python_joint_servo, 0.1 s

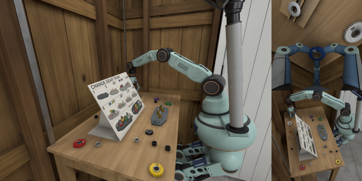R joints 20 45 57 5 68 -37, 592 -219 36, 1 0 -100, 96 27 1, 39, tips 0 -27 132, 24 13 132, -24 14 132. Torso joints 155. Base. Camera 152 879 404, 33 -90 -29, -94 -34 -2
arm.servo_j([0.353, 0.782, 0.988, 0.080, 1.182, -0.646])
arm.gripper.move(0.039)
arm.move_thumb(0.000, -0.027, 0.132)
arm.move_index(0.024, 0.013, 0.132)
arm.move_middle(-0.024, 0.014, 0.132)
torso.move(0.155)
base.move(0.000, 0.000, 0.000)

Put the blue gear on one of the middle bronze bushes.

arm.servo_j([0.357, 0.640, 1.220, 0.084, 1.096, -0.659])
arm.gripper.move(0.024)
arm.move_thumb(0.000, -0.018, 0.128)
arm.move_index(0.012, 0.007, 0.126)
arm.move_middle(-0.012, 0.007, 0.125)
